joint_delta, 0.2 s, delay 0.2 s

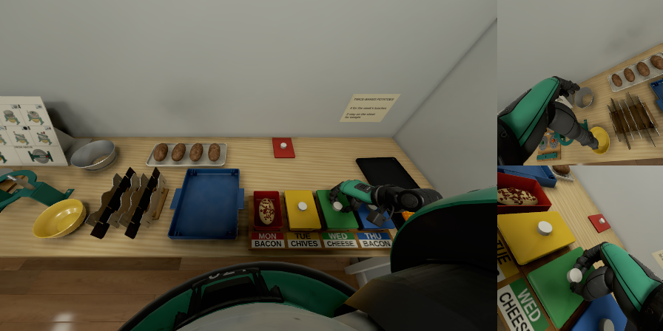R joints -52 34 33 129 60 -51 -22, 267 -373 85, 1 1 -100, 95 30 1, 20, tips 15 27 125, 24 65 126, 6 61 125, -10 43 56, -22 42 51. L joints 64 73 -23 103 76 -98 20, 444 400 484, -1 0 -100, -100 0 1, 96, tips 15 12 123, 21 -106 124, 4 -106 125, -13 -107 122, -28 -104 102. Torso joints 404. Base. Head -12 50. Camera 79 -15 608, 62 -13 -77, -21 -98 0

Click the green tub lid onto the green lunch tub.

R513502472468495520486485t502524493i498489497m499491496r500500500l500500500 L510488493496490493502500 B500500500
